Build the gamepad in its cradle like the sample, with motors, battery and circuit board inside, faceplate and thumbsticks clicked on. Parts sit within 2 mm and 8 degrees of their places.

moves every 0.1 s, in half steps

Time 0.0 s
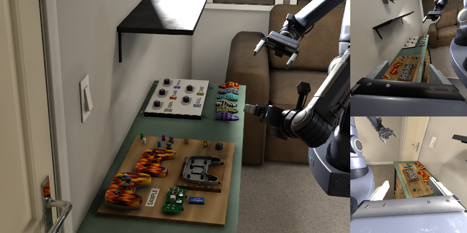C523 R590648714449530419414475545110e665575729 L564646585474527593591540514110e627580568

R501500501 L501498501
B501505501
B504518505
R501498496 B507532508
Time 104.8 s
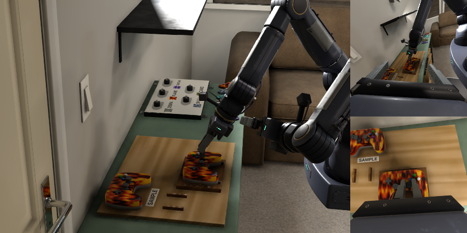C523 R526700643451587509517499599016e594592675 L560646566471526592590540517110e622580551

R507504493
hold
hold
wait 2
R500498503
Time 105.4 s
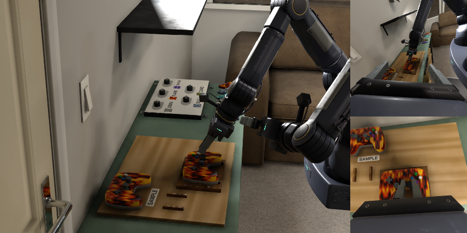C523 R527701642451587509517500598016e594592674 L560646566471526592590540517110e622580551

hold
hold
hold
R503504500
R503508500
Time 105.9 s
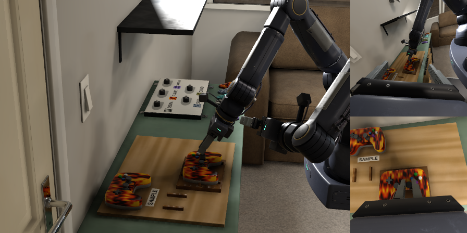C523 R526701642451587509517500598016e593592674 L560646566471526592590540517110e622580551

R501512501
R503514503
R503516503
R503516503
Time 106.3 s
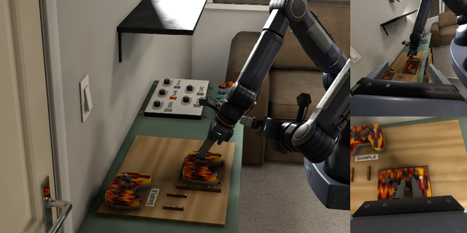C523 R526704642451587509517500598016e592594672 L560646566471526592590540517110e622580551

R503520503
R503522503
R503518503
hold
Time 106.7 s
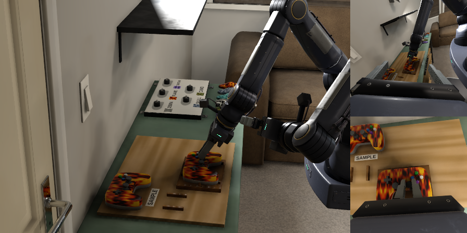C523 R526705642450586508517500598016e592594671 L560646566471526592590540517110e622580551

hold
R503510503
R503502503500500497510
R503500503501500499509
hold
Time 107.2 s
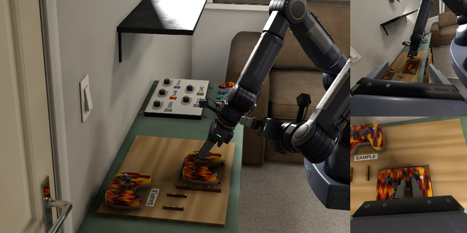C523 R526705642451587509517500598019e592594671 L559646566471527592590540517110e622580551

R503500503
hold
hold
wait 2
R501470501
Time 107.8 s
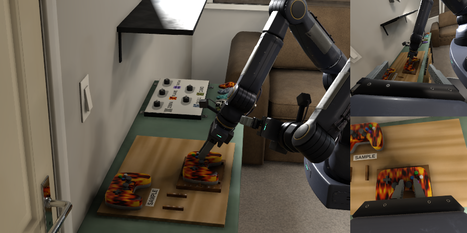C523 R527706642451587509517499598025e592594671 L560646566471527592590540517110e622580551

R504442501499500501540
R521422500499500501540
R541418496500500500540
R559418491500500500540
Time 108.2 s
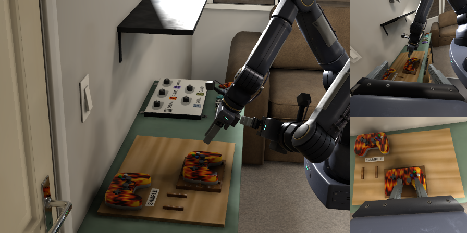C523 R531691642451587509517500599033e600587678 L560646566471526592590540517110e622580551

R567426491500500500540
R561446493500500500532
R546466493
R525484496
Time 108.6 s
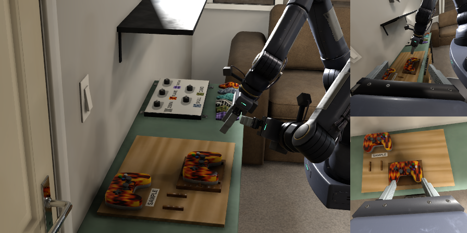C523 R544678639450586508517500599076e610580683 L560646566471526592590540517110e622580551

hold
hold
hold
hold
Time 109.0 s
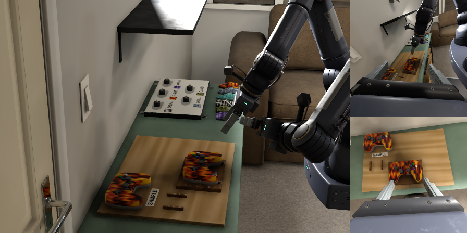C523 R544678639451587509517500599080e611580684 L559646566471526592590540517110e622580551

hold
hold
R503498503
hold
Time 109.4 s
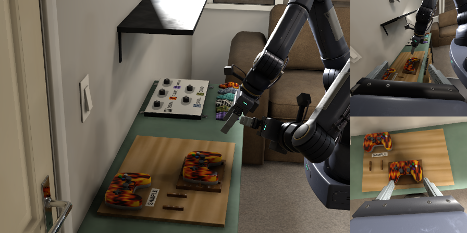C523 R544678639451587509517500599080e611580684 L559646566471526592590540517110e622580551

done
